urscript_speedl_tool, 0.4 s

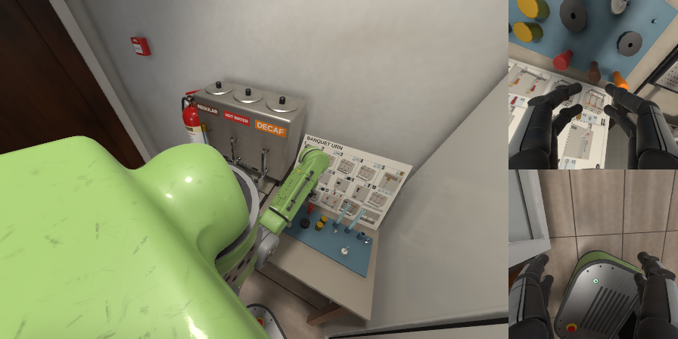R 287 1069 -179, 5 99 -14, -52 -9 -85, 126, tips 18 -74 147, 18 74 147, -18 74 147, -18 -74 147. L 203 637 488, 5 97 25, -99 1 17, 33, tips 18 24 147, 18 -25 147, -18 -24 147, -18 25 146. Base. Head 58 46. Camera 1504, 0 72 70, 100 0 0

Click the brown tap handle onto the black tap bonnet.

speedl(in_tool([0.000, 0.000, 0.000, 0.00, 0.00, 0.00]), a=5) # right
rq_move(0) # right
set_thumb([0.000, 0.000, 0.000]) # right
set_index([0.000, 0.000, 0.000]) # right
set_middle([0.000, 0.000, 0.000]) # right
set_ring([0.000, 0.000, 0.000]) # right
speedl(in_tool([0.002, 0.001, 0.010, 0.00, 0.00, 0.00]), a=5) # left
rq_move(189) # left
set_thumb([0.000, 0.000, 0.000]) # left
set_index([0.000, 0.002, 0.000]) # left
set_middle([0.000, 0.000, 0.000]) # left
set_ring([0.000, 0.000, 0.000]) # left
set_base([0.000, 0.000, 0.000])
set_head([0.00, 0.00])
